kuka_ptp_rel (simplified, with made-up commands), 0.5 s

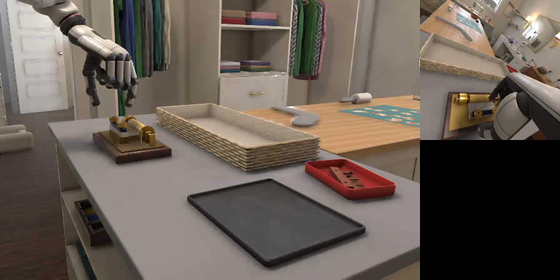R joints -14 30 62 -73 110 58, 712 28 133, 0 -1 -100, 20 -98 1, 43, tips 21 23 176, 22 111 178, 9 62 105, -14 58 93, -30 55 84. Torso joints 369. Camera -135 -503 287, 92 28 -26, 29 -96 2

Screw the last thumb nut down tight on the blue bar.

PTP_REL {A1 0.75, A2 -13.60, A3 15.60, A4 9.27, A5 -18.76, A6 -7.08}
GRIP(60.1)
SET_thumb({thumb_x 0.0, thumb_y -5.7, thumb_z 0.0})
SET_index({index_x 0.3, index_y 5.4, index_z 0.1})
